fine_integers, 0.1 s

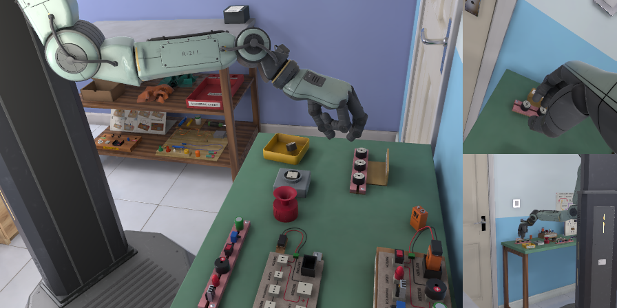R 516 402 75, 20 19 -96, 94 23 24, 28, tips 20 33 148, 31 79 150, 8 80 149, -14 49 80. Base. Camera 897 -296 529, -61 58 -53, 73 67 -10
51636,40161,7506,18816,24254,4280,2787,1980,3261,14844,3077,7928,14976,779,7988,14933,-1350,4863,7981,0,0,0

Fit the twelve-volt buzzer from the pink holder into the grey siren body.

53980,41060,7265,17275,25438,3287,2803,1971,3270,14841,3054,7999,14990,795,8001,14941,-1349,4863,7991,9,0,0
